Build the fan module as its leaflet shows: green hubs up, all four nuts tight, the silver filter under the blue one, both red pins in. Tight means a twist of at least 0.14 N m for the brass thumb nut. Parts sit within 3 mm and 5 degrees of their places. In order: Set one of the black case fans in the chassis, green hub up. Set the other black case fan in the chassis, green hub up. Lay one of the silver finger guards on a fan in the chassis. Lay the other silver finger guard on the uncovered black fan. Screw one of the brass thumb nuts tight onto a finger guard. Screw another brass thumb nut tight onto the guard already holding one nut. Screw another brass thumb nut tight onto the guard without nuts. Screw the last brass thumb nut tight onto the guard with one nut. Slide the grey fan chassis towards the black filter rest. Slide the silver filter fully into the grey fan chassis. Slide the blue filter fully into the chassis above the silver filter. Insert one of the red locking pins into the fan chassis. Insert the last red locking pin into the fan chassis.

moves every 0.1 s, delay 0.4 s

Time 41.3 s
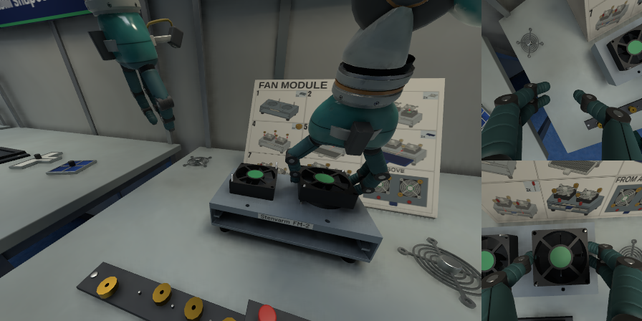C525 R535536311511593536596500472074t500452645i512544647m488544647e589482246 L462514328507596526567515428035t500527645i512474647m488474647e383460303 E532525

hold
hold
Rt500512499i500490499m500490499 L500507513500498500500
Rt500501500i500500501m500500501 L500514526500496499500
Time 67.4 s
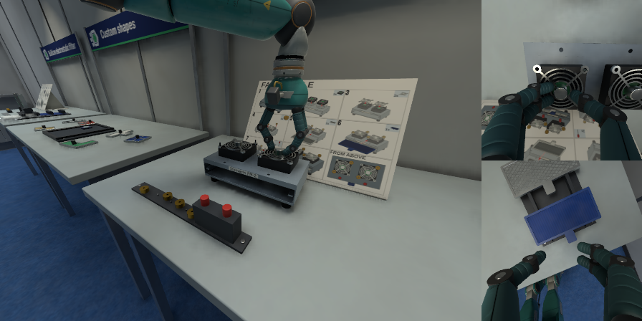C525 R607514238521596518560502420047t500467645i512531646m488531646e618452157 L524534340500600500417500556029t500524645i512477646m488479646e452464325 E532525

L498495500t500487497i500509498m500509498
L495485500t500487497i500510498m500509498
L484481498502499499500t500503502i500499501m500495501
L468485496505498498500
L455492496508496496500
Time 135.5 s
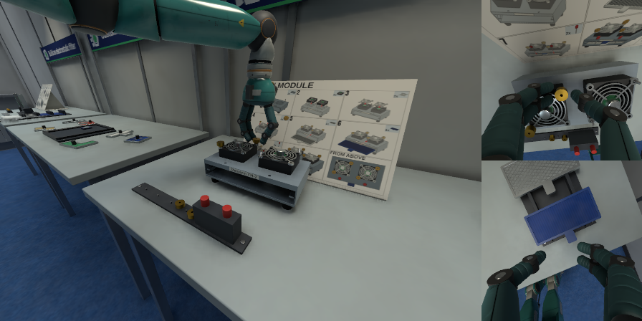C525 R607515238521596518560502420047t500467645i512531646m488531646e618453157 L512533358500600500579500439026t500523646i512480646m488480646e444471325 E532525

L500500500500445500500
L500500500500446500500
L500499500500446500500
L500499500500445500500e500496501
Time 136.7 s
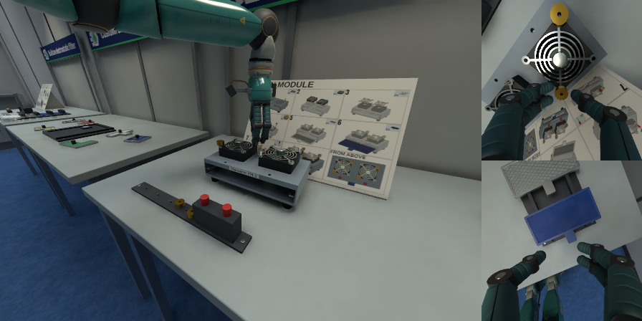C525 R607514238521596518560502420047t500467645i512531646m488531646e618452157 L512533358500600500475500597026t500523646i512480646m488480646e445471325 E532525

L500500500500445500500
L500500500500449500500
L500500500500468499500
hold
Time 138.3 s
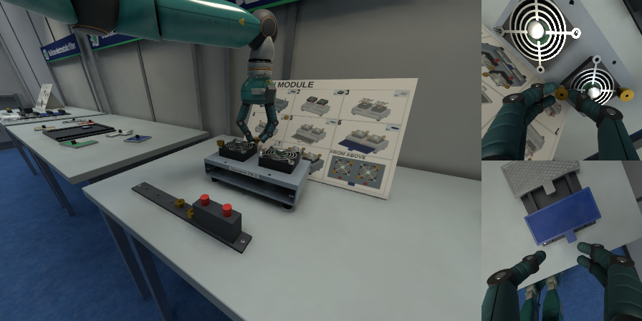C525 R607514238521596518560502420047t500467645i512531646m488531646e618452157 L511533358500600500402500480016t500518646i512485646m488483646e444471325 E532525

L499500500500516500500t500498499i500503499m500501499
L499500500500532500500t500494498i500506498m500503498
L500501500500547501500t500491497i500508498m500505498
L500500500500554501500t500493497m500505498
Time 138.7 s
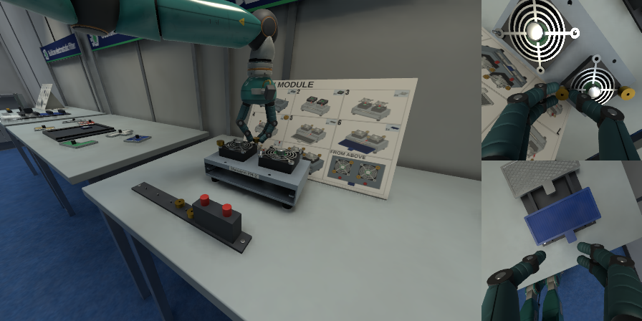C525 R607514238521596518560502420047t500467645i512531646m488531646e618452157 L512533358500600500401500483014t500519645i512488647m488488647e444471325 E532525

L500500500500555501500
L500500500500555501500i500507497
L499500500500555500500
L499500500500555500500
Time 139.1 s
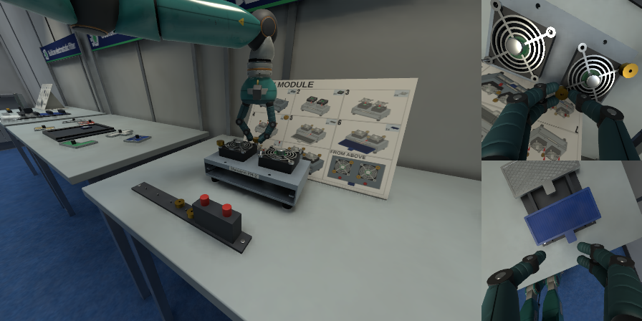C525 R607514238521596518560502420047t500467645i512531646m488531646e618452157 L512533358500600500404500529012t500518645i512488647m488489646e444471325 E532525

L499500500500555501500
L499500501500556501500t500492498i500508497m500505498
L499500501500556500500t500491497i500509497m500506498
L500500501500555500500m500507497
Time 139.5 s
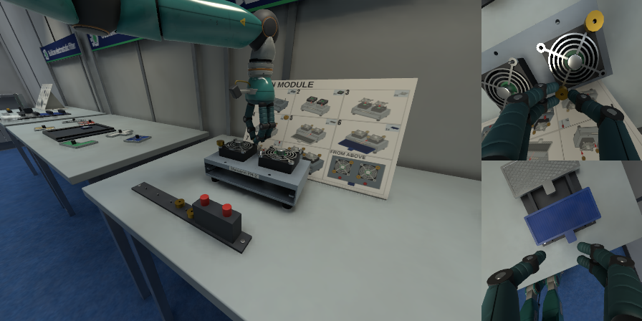C525 R607514238521596518560502420047t500467645i512531646m488531646e618452157 L512533358500600500456500590012t500518645i512488647m488489646e445471325 E532525

L500500501501555500500t500491496i500510496
L500500501501555500500t500490496
L499500501500555501500
L500500501500555501500
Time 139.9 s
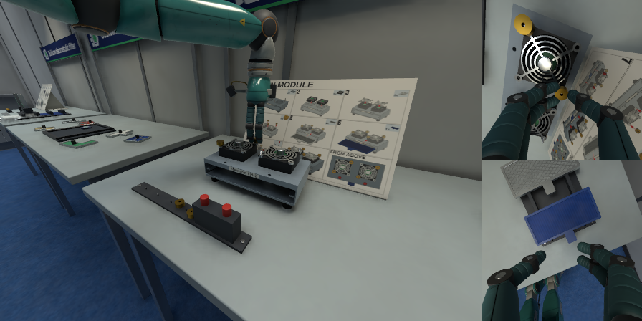C525 R607514238521596518560502420047t500467645i512531646m488531646e618452157 L512533358500600500547500588011t500517645i512488647m488489646e445471325 E532525

L500500501500555500500
L500500501500556500500
L500500501500556500500
L500500501500555500500
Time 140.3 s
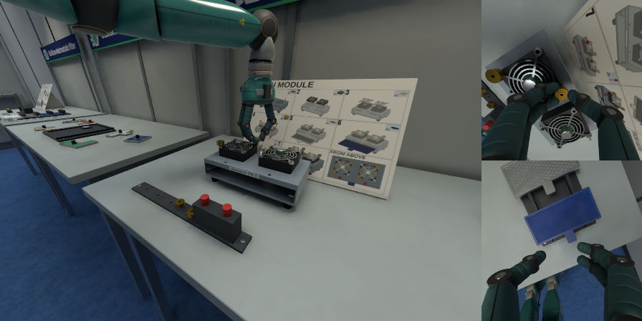C525 R607514238521596518560502420047t500467645i512531646m488531646e618452157 L512533358499600500597501525011t500517645i512488647m488490646e445471325 E532525

L500500501500555500500
L501500501500555500500
L501500501500555500500
L501500501500556500500
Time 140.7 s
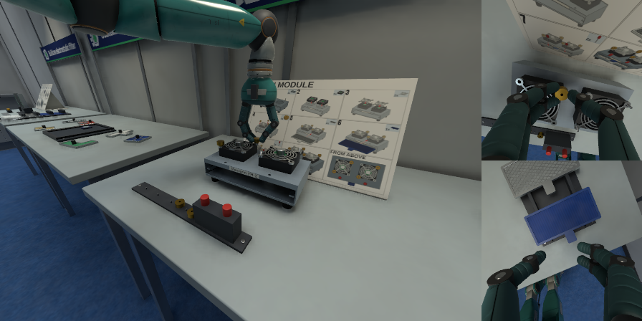C525 R607514238521596518560502420047t500467645i512531646m488531646e618452157 L511533358500600500589500454011t500517645i512488647m488490646e444471325 E532525

L501500500500556500500
L501500500500555500500
L501500500500555500500t500492497i500509497m500505498
L501500500500556501500t500494498i500507498m500503499
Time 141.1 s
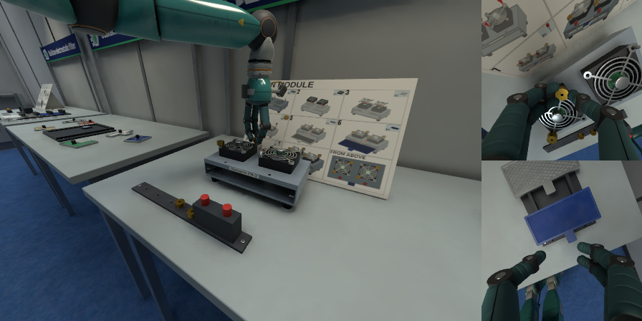C525 R607514238521596518560502420047t500467645i512531646m488531646e618452157 L511533358500600500526500403011t500517645i512488646m488490646e444471325 E532525

L501500500500552501500t500493498m500504499
L500500500500532500500t500493498m500503499
L500500500500511500500
L500500500500502500500
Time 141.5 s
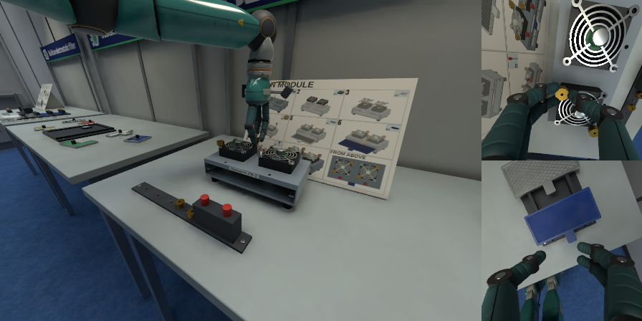C525 R607514238521596518560502420047t500467645i512531646m488531646e618452157 L511533358501600500446500416011t500517645i512488647m488490646e444471325 E532525

hold
Lt500495498i500506498m500503499
L500500499500499500500t500498499i500502499m500501499
L500500499500496500500t500501500i500499500m500499500
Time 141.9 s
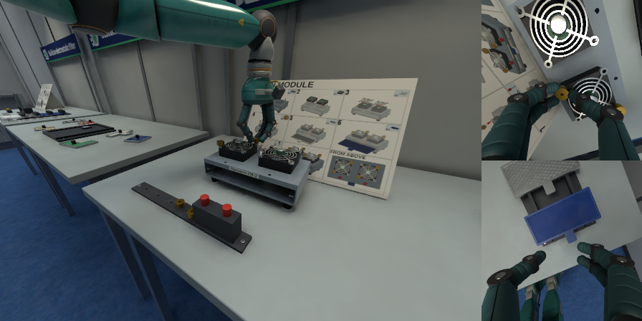C525 R607514238521596518560502420047t500467645i512531646m488531646e618452157 L512533358500600500412500452012t500518645i512488647m488490646e444471325 E532525

L500500500500488500500t500502500i500498500m500498500
L500500500500478500500t500503500i500497500m500497500
L500500500500463500500t500504500i500496500m500496500
L500500500500451500500i500492500m500492500
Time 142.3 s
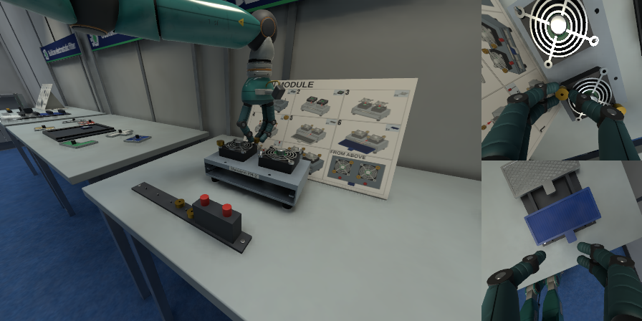C525 R607514238521596518560502420047t500467645i512531646m488531646e618452157 L512533358500600500413500451013t500518645i512488647m488489646e444471325 E532525

L500500499500447499500t500501500i500494500e499496500
L499499499500446499500
L499499500500445500500t500499500
L500501500500445500500
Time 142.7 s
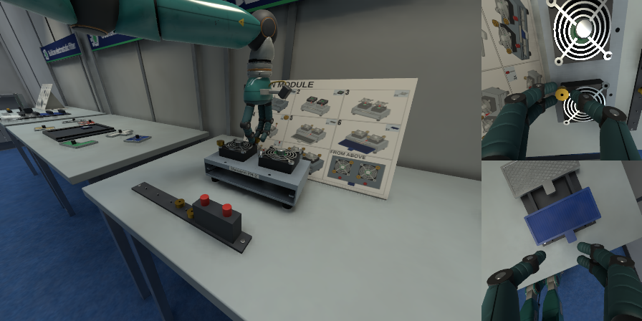C525 R607514238521596518560502420047t500467645i512531646m488531646e618452157 L512533358500600500442500419020t500522645i512484647m488485646e444471325 E532525

L500500500500445499500
L500500500500445499500
L500500500500445500500
L501500500500446500500
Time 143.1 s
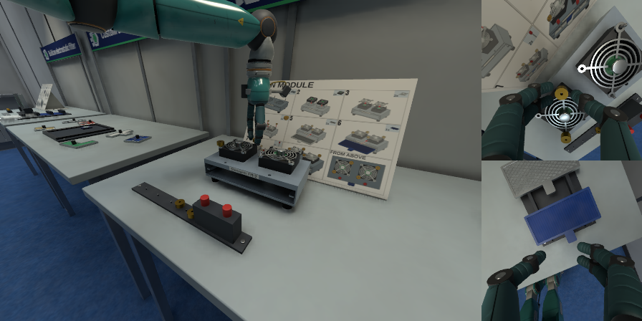C525 R607514238521596518560502420047t500467645i512531646m488531646e618452157 L511533358500600500529500404026t500522645i512479647m488479646e444471325 E532525

L501500500500445499500
L500500500500445499500
L499500500500445500500
L500500500500445500500
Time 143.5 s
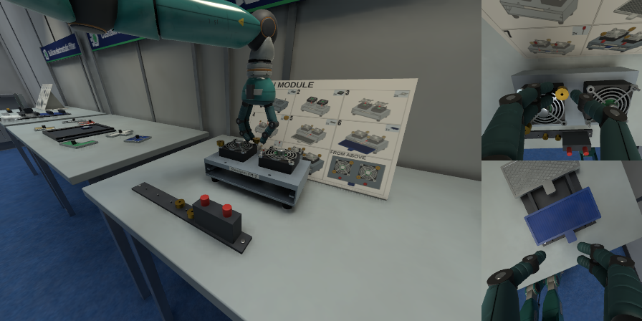C525 R607514238521596518560502420047t500467645i512531646m488531646e618452157 L511533358500600500585500448025t500522645i512479647m488479646e444471325 E532525

L501500500500446500500
L500500500500446500500
L500500500500445499500
L500500500500445499500
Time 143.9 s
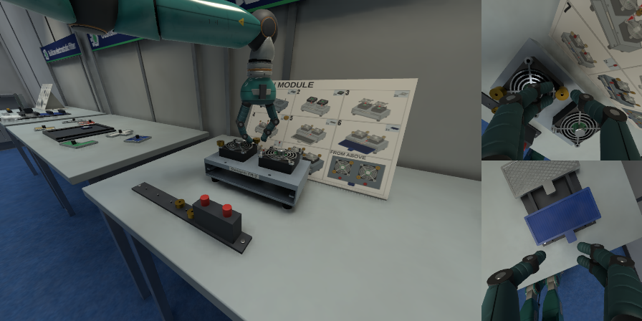C525 R607514238521596518560502420047t500467645i512531646m488531646e618452157 L511533358500600500593500537025t500522645i512479647m488479646e444471325 E532525

L500499500500445500500e500497500
L500500500500445500500
L500500500500445500500
L500500500500445499500
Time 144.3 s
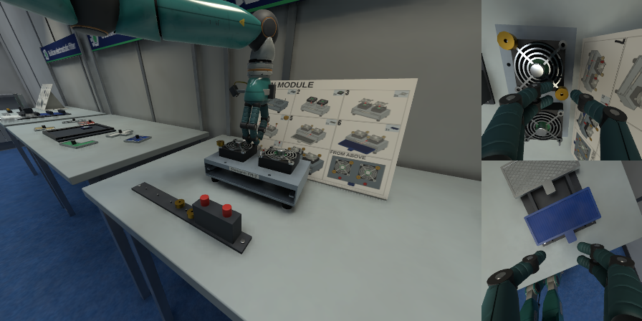C525 R607514238521596518560502420047t500467645i512531646m488531646e618452157 L512533358500600500536500593025t500522645i512479647m488479646e444472325 E532525

L500500500500446499500
L499500500500446500500
L500500500500445500500
L500500500500445499500
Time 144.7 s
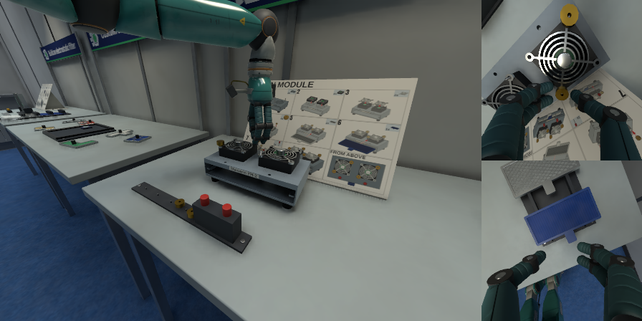C525 R607514238521596518560502420047t500467645i512531646m488531646e618452157 L512533358499600500465500594025t500522645i512479647m488479646e445471325 E532525

L500500500500445499500
L500500500500449500500
L500500500500468500500
hold
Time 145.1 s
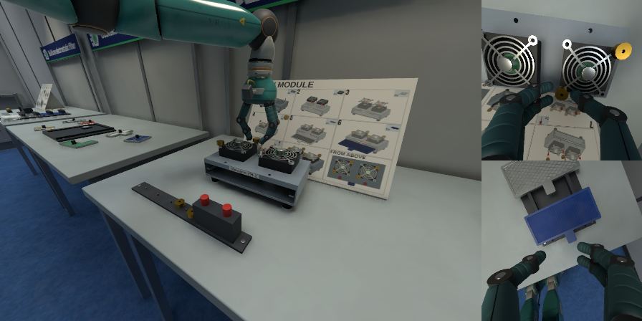C525 R607514238521596518560502420047t500467645i512531646m488531646e618452157 L512533358500600500408500538025t500522645i512479647m488479646e445471325 E532525

L500500500
L500500500500500500500
hold
Lt500496500i500505499m500504500
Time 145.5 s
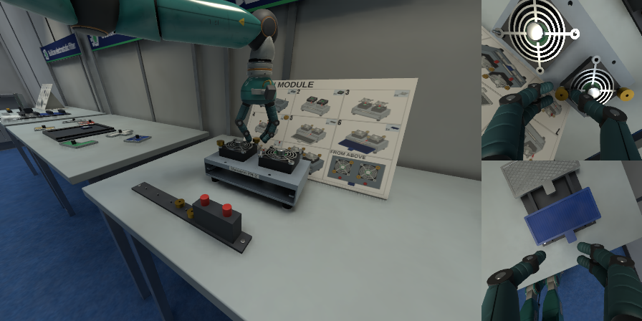C525 R607514238521596518560502420047t500467645i512531646m488531646e618452157 L511533358500600500402500480025t500522645i512479647m488479646e444472325 E532525

Li500506499
Lt500495500i500506500m500504500
L500500500500501500500t500495500i500505500m500505500
Lt500495500i500505500
Lt500501500i500505500m500505500
L501500500500501500500i500501500m500505500
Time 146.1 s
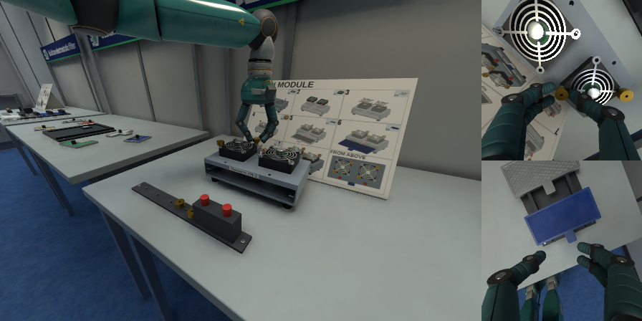C525 R607514238521596518560502420047t500467645i512531646m488531646e618452157 L511533358500600500402500480019t500519645i512483646m488482646e444472325 E532525

L501500500500502500500m500505500
L500500500500503500500t500494498i500503499m500501499
L500500500500508500500t500489497i500506498m500502498
L500500500500516500500t500492498i500504499m500501499
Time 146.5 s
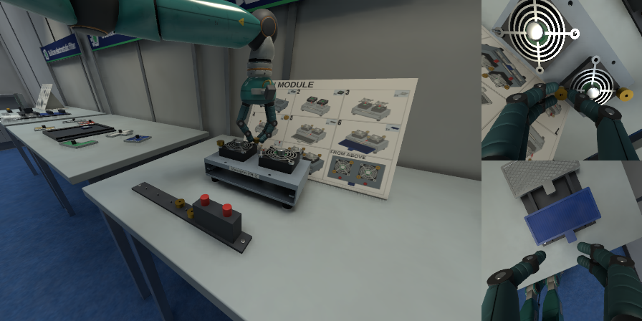C525 R607514238521596518560502420047t500467645i512531646m488531646e618452157 L511533358500600500402500481013t500517646i512487647m488487647e444471325 E532525

L500500500500532500500t500493498i500504499m500503499
L501500500500547500500t500492498i500505498m500504499
L501500500500554501500t500492497i500506497m500505498
L501500500500555501500
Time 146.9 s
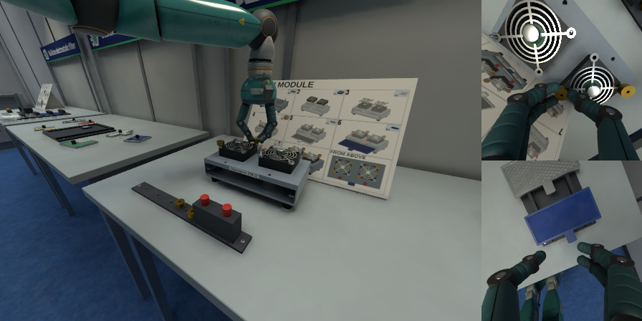C525 R607514238521596518560502420047t500467645i512531646m488531646e618452157 L511533358500600500400500494011t500516645i512488647m488488646e444471325 E532525

L501500500500555500500t500490496i500507497m500505498
L501500499500556500500t500489496m500506498
L500500499500556501500i500508497
L501500499500555501500
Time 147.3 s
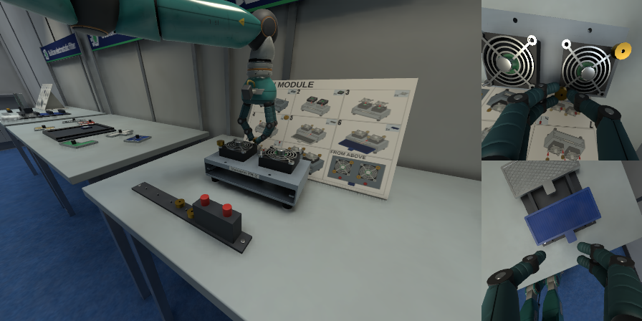C525 R607514238521596518560502420047t500467645i512531646m488531646e618452157 L511533358500600500417500556010t500516646i512489646m488488646e444471325 E532525

L501500499500555501500
L500500499500556500500
L500500499500556500500
L500500499500555501500
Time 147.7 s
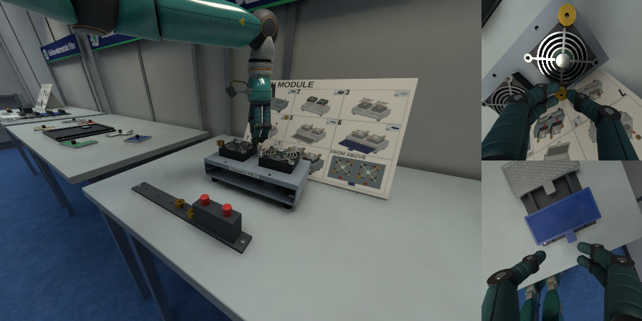C525 R607514238521596518560502420047t500467645i512531646m488531646e618452157 L511533358500600500486500599010t500516646i512489646m488488646e444471325 E532525

L500500499500555501500
L500500499500555501500
L500500499500555501500
L499500499500556501500
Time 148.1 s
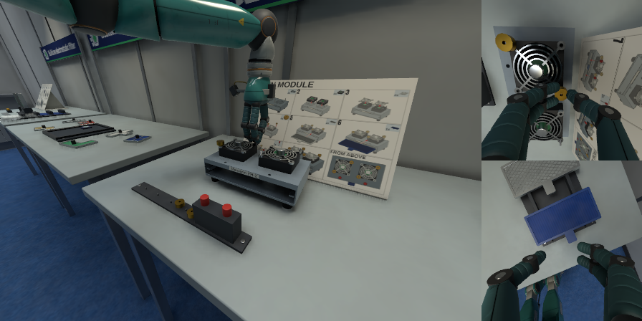C525 R607514238521596518560502420047t500467645i512531646m488531646e618452157 L512533358500600501564499577010t500516646i512489646m488488646e444471325 E532525

L499500499500556501500
L499500500499555500500
L499500500499555500500
L499500500500555501500
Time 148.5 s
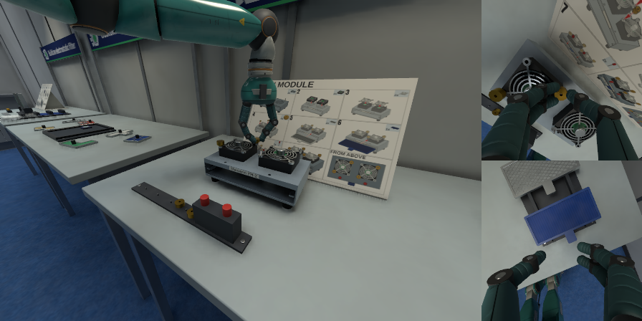C525 R607514238521596518560502420047t500467645i512531646m488531646e618452157 L512533358500600501600500504010t500515646i512489646m488488646e444471325 E532525

L499500500501555501500t500493497i500505498m500504498
L499500500500555500500t500492497
L499500500500555500500
L500500500500555501500i500506498
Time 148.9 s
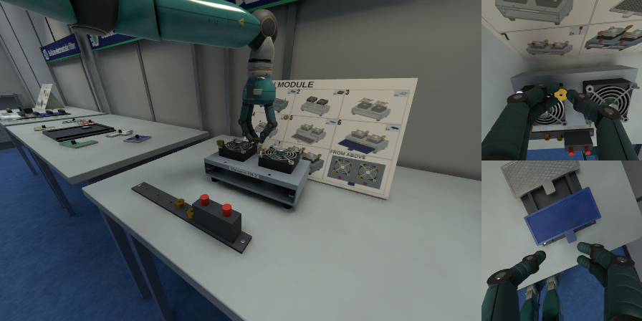C525 R607514238521596518560502420047t500467645i512531646m488531646e618452157 L512533358501600500570500429010t500515646i512489646m488488646e444471325 E532525

L500500501500556501500
L500500501500556500500
L500500501500555500500
L500500500500551500500t500491496i500507497m500505498
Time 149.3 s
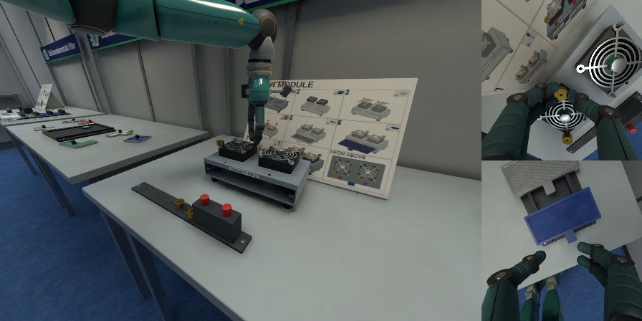C525 R607514238521596518560502420047t500467645i512531646m488531646e618452157 L511533357501600500495500400010t500515645i512488646m488488646e444471325 E532525

L500500500500532500500t500490496m500506498
L501500500500512500500t500491496
Lt500493497i500505498m500504498
hold
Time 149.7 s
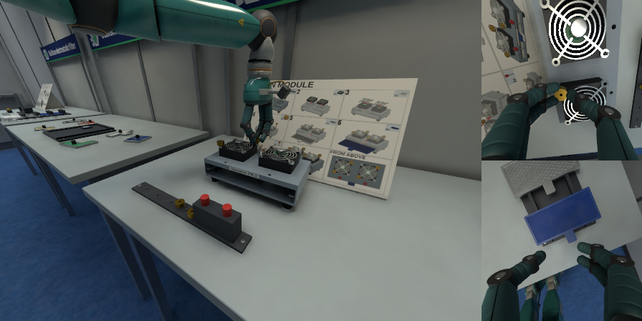C525 R607514238521596518560502420047t500467645i512531646m488531646e618452157 L511533358500600500423500436010t500515646i512489646m488488646e444471325 E532525

Lt500494498i500504499m500503499
L500500500500499500500t500498500i500501500m500501500
L500500500500496500500t500501500i500499500m500499500
L501500500500488500500t500502500i500498500m500498500
L501500500500477500500t500503500i500497500m500497500
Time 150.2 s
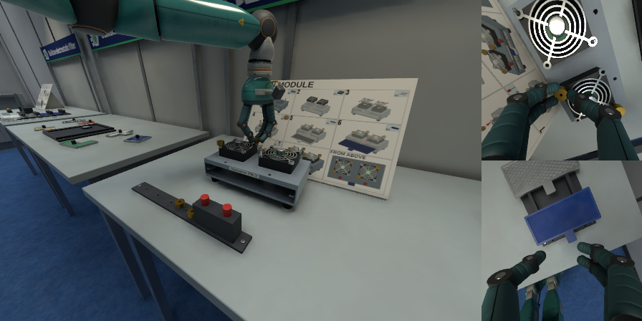C525 R607514238521596518560502420047t500467645i512531646m488531646e618452157 L511533357500600500412500452010t500516645i512489646m488488646e444471325 E532525

L500500500500463500500t500504500i500495500m500496500
L500500500500452500500t500505499i500493500m500494500e500496500
L500500500500447500500t500503499i500494500
L500500501500445499500t500501500
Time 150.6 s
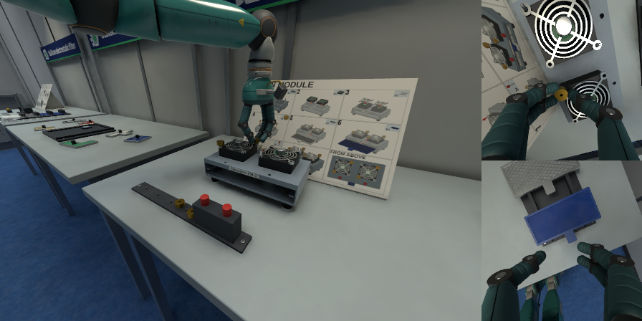C525 R607514238521596518560502420047t500467645i512531646m488531646e618452157 L512533357500600500419500441014t500518646i512487646m488486646e444471325 E532525

L500500500500445499500
L500500500500445500500
L500500500500445500500
L500500500500445500500
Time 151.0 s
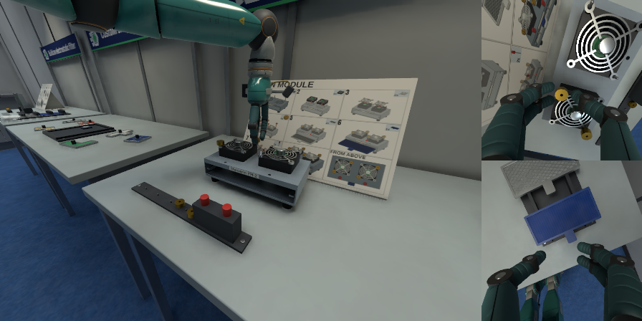C525 R607514238521596518560502420047t500467645i512531646m488531646e618452157 L512533358500600500478500402025t500523645i512481647m488481646e445470325 E532525

L499500500500445500500m500499500
L500500500500446499500
L500500500501446499500
L500500500500445500500
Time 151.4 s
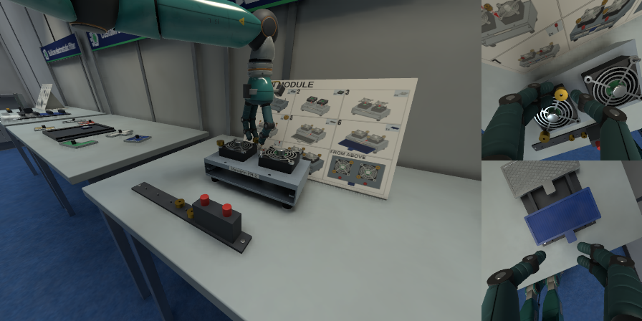C525 R607514238521596518560502420047t500467645i512531646m488531646e618452157 L512533358500600500558500418025t500522646i512480647m488480646e444471325 E532525

L500500500500445500500
L500501500500445500500
L500500500500445499500
L500500500500446499500
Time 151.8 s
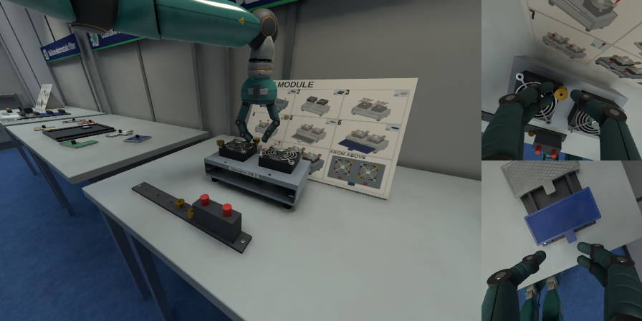C525 R607514238521596518560502420047t500467645i512531646m488531646e618452157 L512533358500600501599500486026t500522646i512480647m488479646e444471325 E532525

L500500500500446500500
L500500500500445500500
L500500500500445499500e500497500
L500500500500445499500
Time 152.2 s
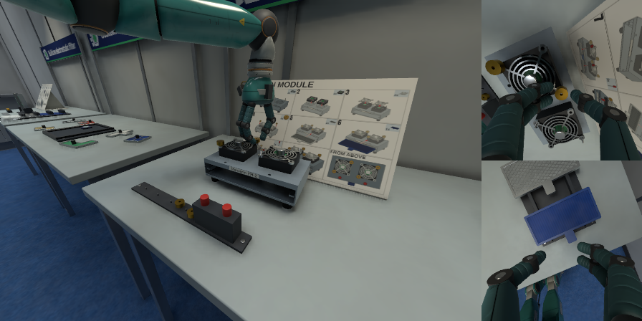C525 R607514238521596518560502420047t500467645i512531646m488531646e618452157 L512533358500600500577500564026t500522646i512480647m488479646e444471325 E532525

L500499500500445500500
L500501500500445500500
L500500500500446499500
L500500500500446499500
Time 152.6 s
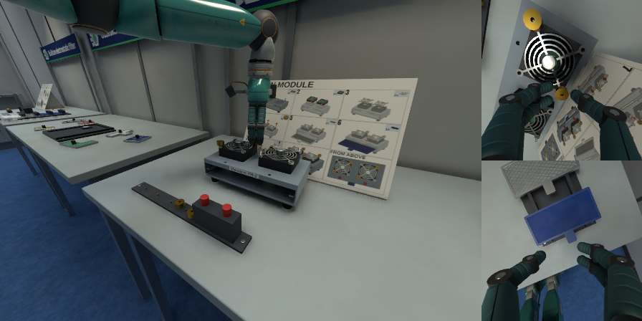C525 R607514238521596518560502420047t500467645i512531646m488531646e618452157 L512533358500600500506500600026t500522646i512480647m488479646e445471325 E532525

L500500500500445500500
L500500500500445500500
L500500500500445499500
L500500500500449499500
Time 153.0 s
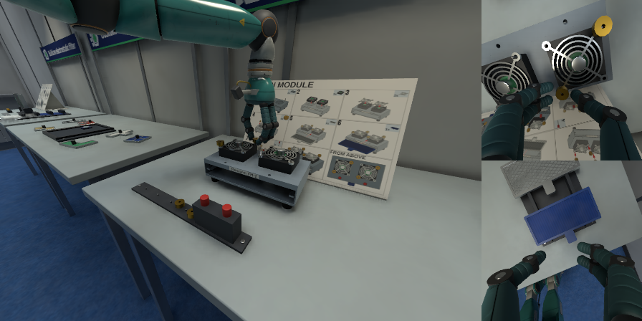C525 R607514238521596518560502420047t500467645i512531646m488531646e618452157 L512533358500600500431500572026t500522646i512480647m488479646e445471325 E532525

L500500500500468500500
hold
hold
hold
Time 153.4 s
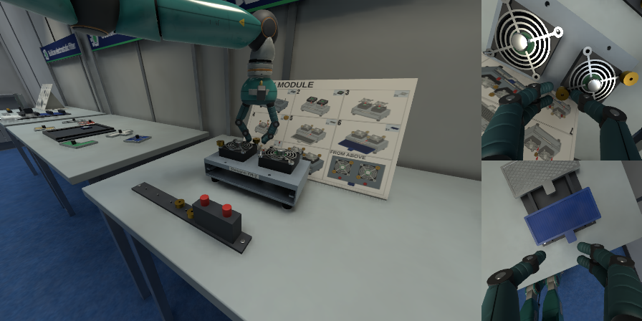C525 R607514238521596518560502420047t500467645i512531646m488531646e618452157 L512533358500600500400500498026t500522646i512480647m488479646e444471325 E532525

Lt500495500i500505500m500504500
hold
Lt500495500i500505500m500504500
Lt500499500i500505500m500504500
L500500500500501500500i500505500m500504501
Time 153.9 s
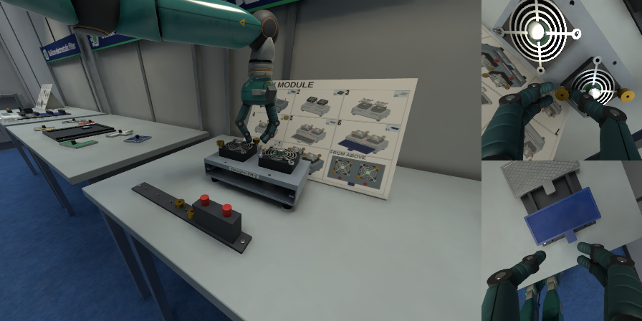C525 R607514238521596518560502420047t500467645i512531646m488531646e618452157 L512533358500600500402500480026t500522646i512480647m488479646e445472325 E532525

Li500505500m500504500
L500500500500502500500i500505500m500505500
L500500500500503500500i500501500m500506500
L500500500500508500500t500498500i500501500m500501500
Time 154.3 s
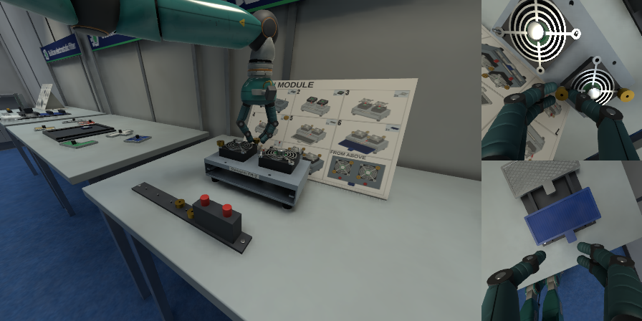C525 R607514238521596518560502420047t500467645i512531646m488531646e618452157 L512533358500600500402500480016t500519646i512486647m488484646e445472325 E532525

L500500500500516500500t500489496i500508497m500506497
L500500500500531500500t500482493i500514494m500511495
L500500500500545500500t500481491i500515493m500512494
L500500501500551500500t500482492m500513495
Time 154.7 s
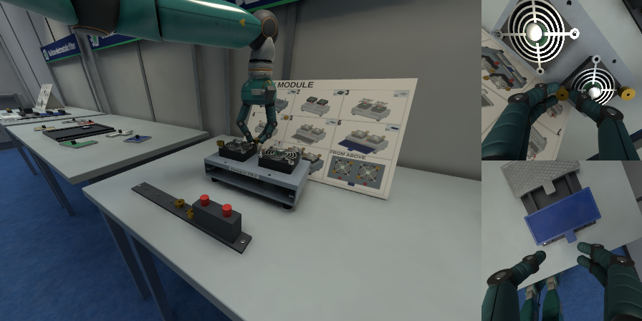C525 R607514238521596518560502420047t500467645i512531646m488531646e618452157 L512533358500600500401500485014t500519646i512488647m488488647e445472325 E532525

L500499501500552501500t500482492
L501499501500552501500t500480491i500515493m500515493
L501499501500552500500t500478489i500517492m500517492
L501499500500553500500t500476488i500518491m500518491
